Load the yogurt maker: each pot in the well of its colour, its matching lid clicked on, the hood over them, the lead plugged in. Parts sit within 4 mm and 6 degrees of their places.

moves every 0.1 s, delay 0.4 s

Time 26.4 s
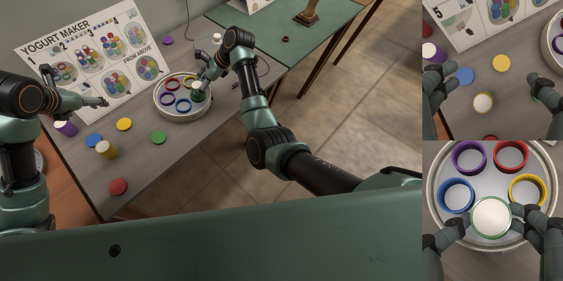C563 R489636381445583510518500598044t500467645i512527646m488528647e537604299 L411608334488584553598500522086t500553646i512449647m488449647e400616249

R501497499t500497500i500504500m500504500 L453518507499499499500
R502495498t500492500i500511500m500510500 L451519507499499499500
R506488497500501500500t500484500i500518500m500517500 L452519507499500500500
R513481494500503500500t500485500i500519500m500518500 L453520507499500500500
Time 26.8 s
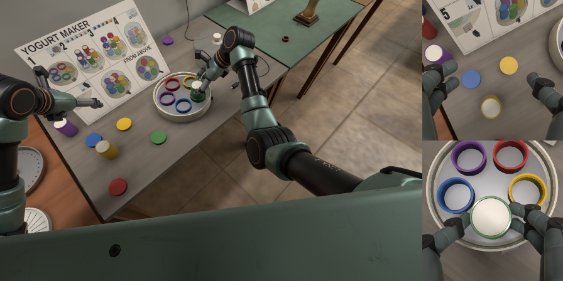C563 R489636381445583510518500598047t500465645i512527647m488529647e537604299 L403612335488584553598501522086t500553646i512449647m488449647e388608243

R522478491500509500500t500490500i500514500 L457523507499499500500
R530480487500516500500 L462527506499499500500
R534483485500519500500t500499500 L476525503
R536485485500519500500 L488521500
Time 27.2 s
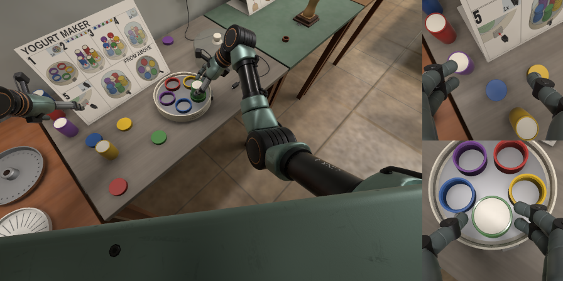C563 R489634380446583510518500598058t500460645i512534647m488536647e537604299 L385619338488585551597500523086t500553646i512449647m488449647e374592234

R536487485500519500500 L497511499
R536489485499519500500
R536489485499520500500 L501499499
R537489485499520500500
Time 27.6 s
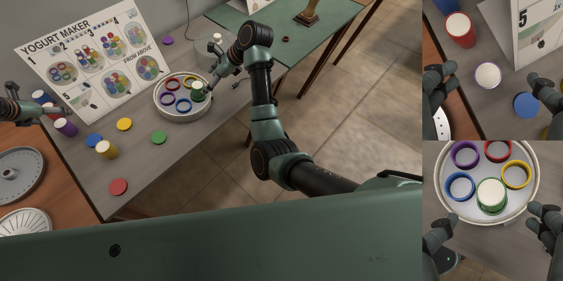C563 R499626377448583519534500594086t500448646i512550647m488551647e541611292 L367630341488586549597500524086t500553646i512449647m488449647e374592234

R536490485500519500500
R537491485500520500500
R537491485499520500500
R537490485499520499500
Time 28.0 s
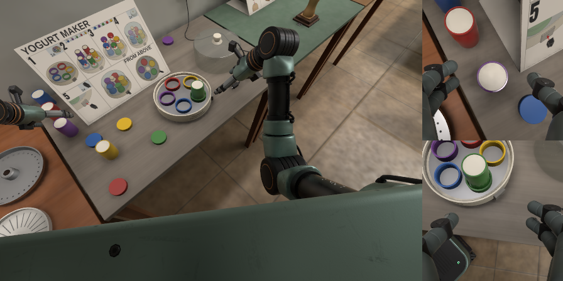C563 R516620370457583534563500578086t500448646i512551647m488551647e548617285 L365635342488586549597500524086t500553646i512449647m488449647e375594234

R536490485500519499500
R536490485500519500500
R535491486500519500500
R536491486499520500500
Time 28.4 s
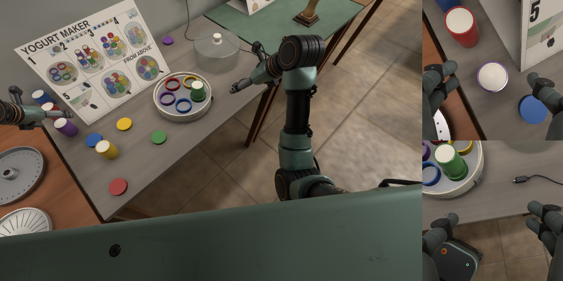C563 R531616364468584545583501556086t500448646i512551647m488551647e558621280 L365635342488586549597500524086t500553646i512449647m488449647e375594234

R537490485499520500500
R536490485500519499500
R530492488500514499500
R524494490499510500500
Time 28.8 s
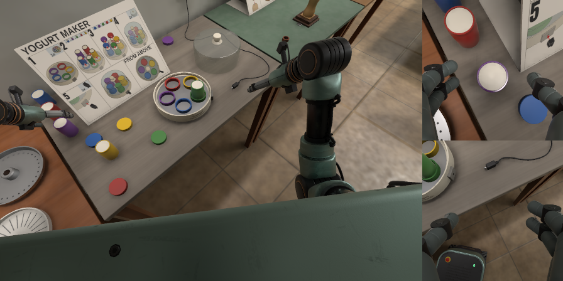C563 R545613359481584551594500534086t500448646i512551647m488551647e571622276 L365635342488586549597500524086t500553646i512449647m488449647e375594234

R514496494
R505498498500501500500
hold
R500499499
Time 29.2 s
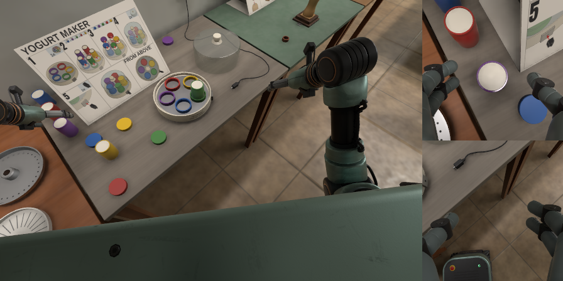C563 R561609353497584554600500505086t500448646i512551647m488551647e588618273 L365635342488586549597500524086t500553646i512449647m488449647e375594234

L500500499t500494500i500504500m500504500
L501509500t500486500i500512500m500512500
L501519500
L501522500t500492500i500512500m500512500
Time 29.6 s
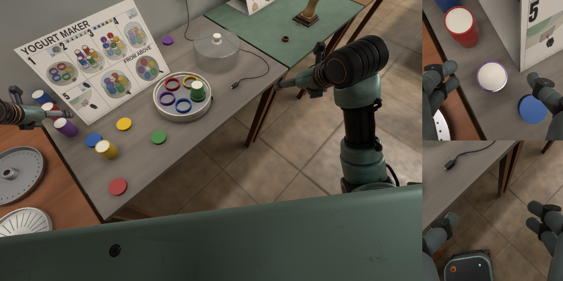C563 R564608352500584554600500501086t500448646i512551647m488551647e594615273 L365635342488586549597500524086t500553646i512449647m488449647e374594234

L501519499t500497500i500512500m500512500
L501512499t500496500i500512500m500512500
L501504499t500490500i500505500m500505500
L500500499t500493500
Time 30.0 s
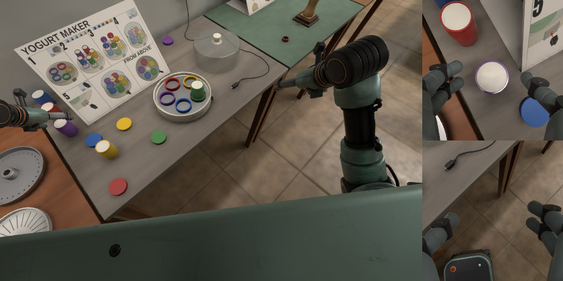C563 R564608352500584554600500501086t500448646i512551647m488551647e594615273 L365639342488586549597500524067t500542646i512458647m488458647e377597235

Lt500497499i500502499m500503499
Lt500493498i500508498m500509498
Lt500485495i500514496m500515496
Lt500484496
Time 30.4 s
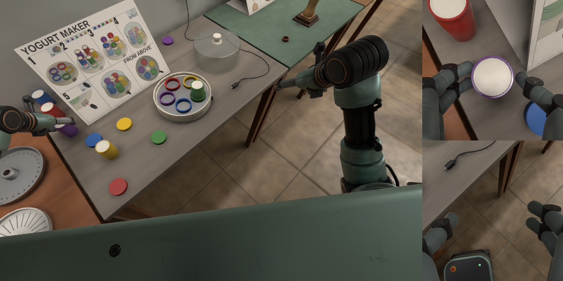C563 R564608352500584554600500501086t500448646i512551647m488551647e594615273 L365645342488586549597500524050t500536646i512470647m488469647e379600234

L501498499t500481495i500515497m500517496
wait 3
L501497500t500482496m500516497
hold
L501498499t500483496i500513497m500515497
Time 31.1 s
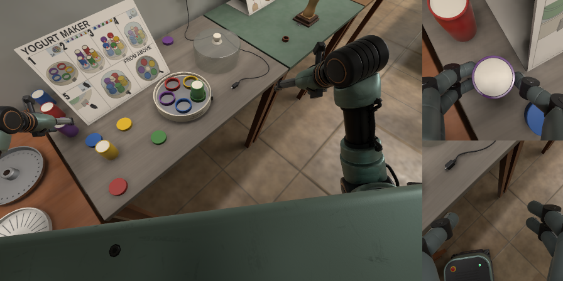C563 R564608352500584554600500501086t500448646i512551647m488551647e594615273 L365645342488586549597500524043t500532645i512473646m488471646e379600234

Lt500484496i500512497m500514497
Lt500485496i500511497m500513496
L503493499t500486497i500510498m500512497
L508485499t500487497
L517475500500503500500i500509498m500511497
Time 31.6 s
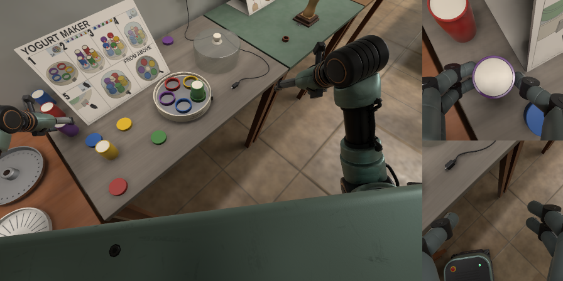C563 R564608352500584554600500501086t500448646i512551647m488551647e594615273 L365645342488586549597500524043t500533645i512473646m488472647e379601234

L528469500499509500500
L538467501500513500500
L544469503500514500500
L546473505500513500500
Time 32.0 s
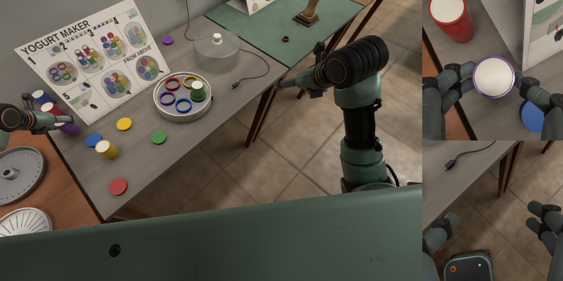C563 R564608352500584554600500501086t500448646i512551647m488551647e595615273 L367641342488586549597500523044t500533645i512473647m488471647e379600234

L549475507500514500500
L550477508500514500500
L550480510500514500500
L549483512500514500500
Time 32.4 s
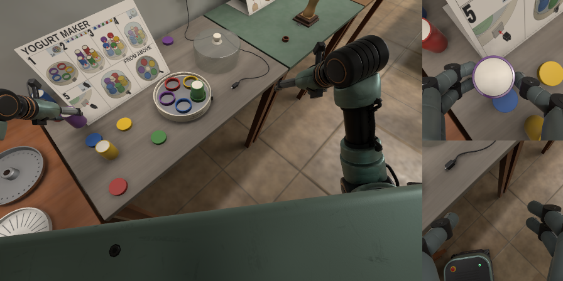C563 R564608352500584554600500501086t500448646i512551647m488551647e594615273 L383629344497586550600500506044t500533645i512473647m488471647e379599237

L550486514500514499500
L550489517500514499500
L549493519500514500500
L549496522500514500500
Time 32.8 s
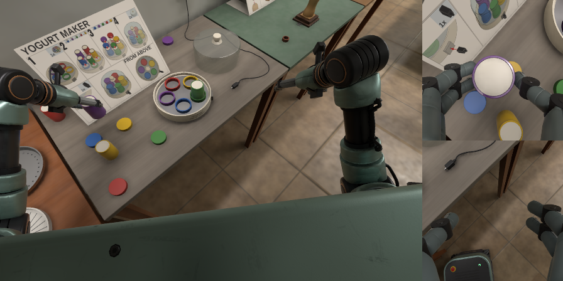C563 R564608352500584554600500501086t500448646i512551647m488551647e594615273 L401621347506586550599501488044t500533645i512473647m488471647e391609249

L547500524500514500500
L546503525500514500500
L544507526500513500500
L541511526501513500500
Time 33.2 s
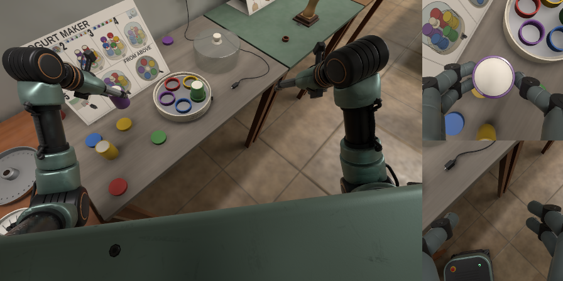C563 R564608352500584554600500501086t500448646i512551647m488551647e594615273 L425617356517586547594500465044t500533645i512473647m488471647e413616265

L538516526501513500500
L530518521500511500500
L518518513500507500500
L507513506
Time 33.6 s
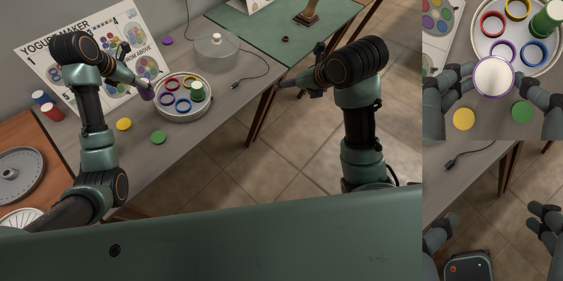C563 R564608351500584554600500501086t500448646i512551647m488551647e594615272 L442619365525587543586500449044t500533645i512473647m488471647e435615276

L502506500501501499500
hold
hold
L499498499
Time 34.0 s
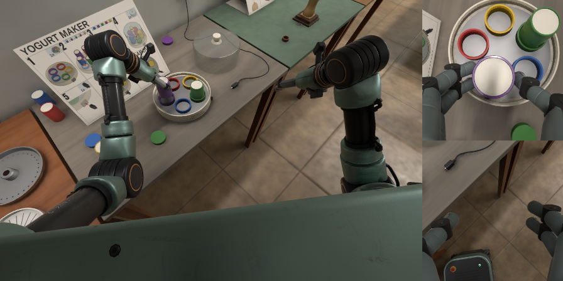C563 R564608351499584554600500501086t500448646i512551647m488551647e594615272 L456628375532587538576500435044t500533645i512473647m488471647e444611281

hold
hold
L498499499
L497499499
hold
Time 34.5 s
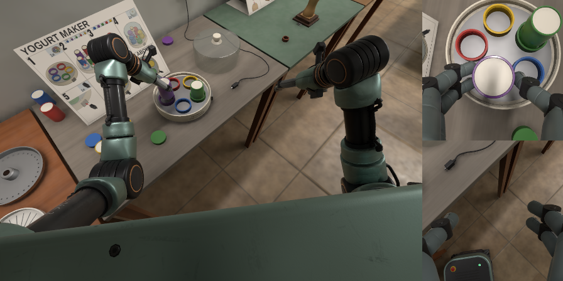C563 R564608351499584554600500501086t500448646i512551647m488551647e594615272 L456628375533586538576500435044t500533645i512473647m488471647e444612281

hold
hold
L498503499
L497507499
L497512498
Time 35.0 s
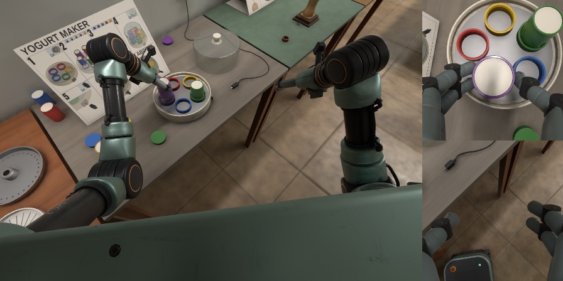C563 R564608351499584554600500501086t500448646i512551647m488551647e594615272 L456629375533586538576500435044t500533645i512473647m488471647e444612281

L498513499
L499512499
L500509499
L500505498
hold
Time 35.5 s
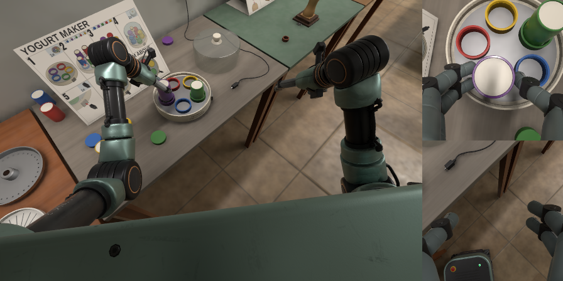C563 R564608351499584554600500501086t500448646i512551647m488551647e594615272 L455632375533586538576500435044t500533645i512473647m488471647e443612280

Li500510497
hold
L500500499t500490498i500508498m500509498
Lt500497500i500503500m500503500
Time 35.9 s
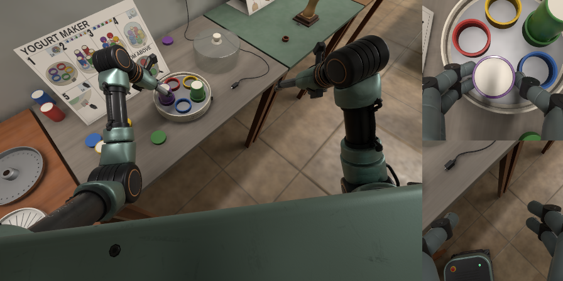C563 R564608351499584554600500501086t500448646i512551647m488551647e594615272 L455636376533586538576500435044t500533645i512473647m488471647e443613279

L499499499t500501500i500499500m500499500
Lt500502500i500498500m500498500
L500498499t500503500i500496500m500497500
L500497499t500504500i500495500m500496500
L499495498t500512500i500485500m500487500
L495488494500499500500t500517500i500480500m500481500
L490481489500498500500t500513500
L478477482501496500500
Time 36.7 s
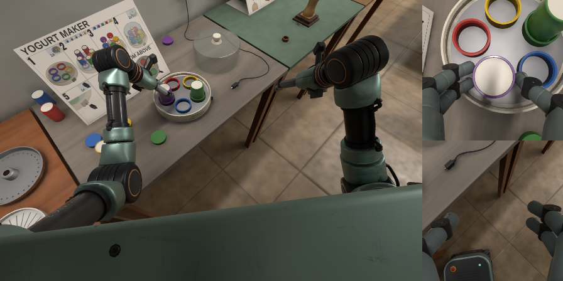C563 R564608351499584554600500501086t500448646i512551647m488551647e594615272 L455636375533586538576500435050t500536646i512470647m488469647e443613279

L467476475501495500500
L457478474501494500500
L453482478500493499500
L449485482500493499500
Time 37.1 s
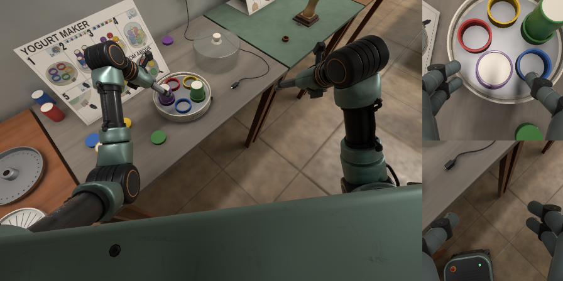C563 R564608351499584554600500501086t500448646i512551647m488551647e594615272 L452630373532586539577500437083t500551646i512451647m488452647e442614278

L448487484500493499500
L448489485500493500500
L447491484501493500500
L446493483501492500500
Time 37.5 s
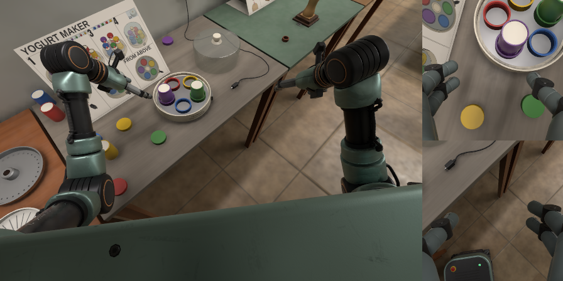C563 R564608352499584554600500501086t500448646i512551647m488551647e594615273 L434622363528586543583501445085t500552646i512449647m488450647e427616273

L447495482501492500500
L447498483501491499500
L446500483500491499500
L447503485500491500500
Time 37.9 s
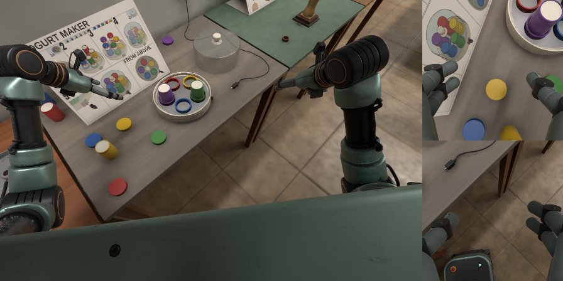C563 R564608352499584554600500501086t500448646i512551647m488551647e594615272 L411618357523585546589501454085t500552646i512449647m488450647e402611264

L446505488501492500500
L446507492501492500500
L447509496501491500500
L449513504501491500500
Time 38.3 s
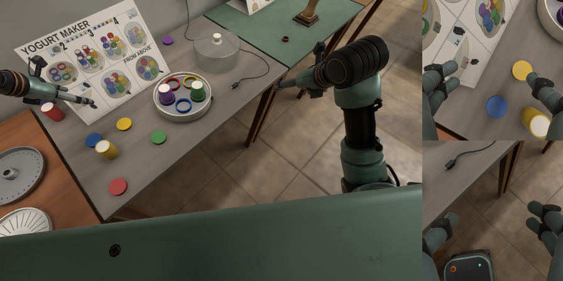C563 R564608352499584554600500501086t500448646i512551647m488551647e595615273 L389618350518585549594500465086t500552646i512449647m488450647e382600250

L451515511501491500500
L456518520501491501500
L464520525501491501500
L477519522501493501500
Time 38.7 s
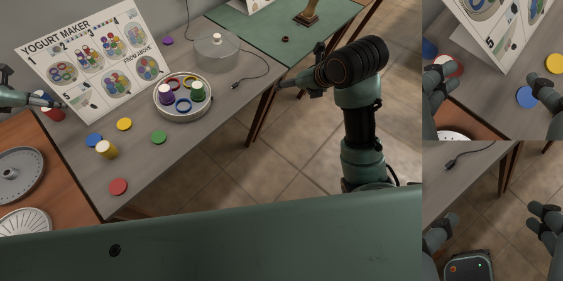C563 R564608352500584554600500501086t500448646i512551647m488551647e595615273 L365622348512584552597500478086t500552646i512449647m488450647e372589241

L489516515500496501500
L497509507500498501500
hold
hold
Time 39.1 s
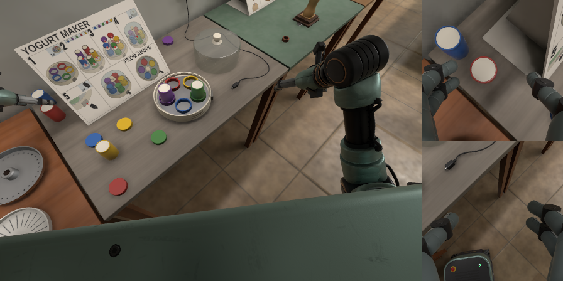C563 R564608352500584554600500501086t500448646i512551647m488551647e595615273 L347630357506584554599499490086t500552646i512449647m488450647e377592252

hold
hold
hold
hold
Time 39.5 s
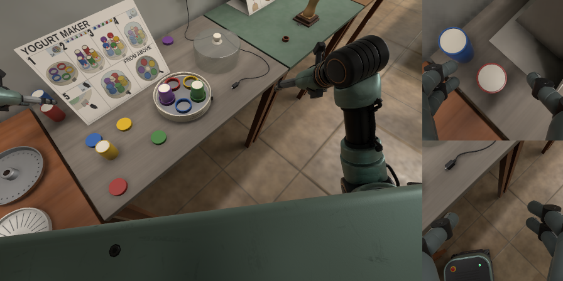C563 R564608352500584554600500501086t500448646i512551647m488551647e595615273 L345633360504584555600500492086t500552646i512449647m488450647e380594258

L502499499
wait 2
L501498499
hold
L501505499t500489500i500509500m500508500
L500517499t500486500i500512500m500512500
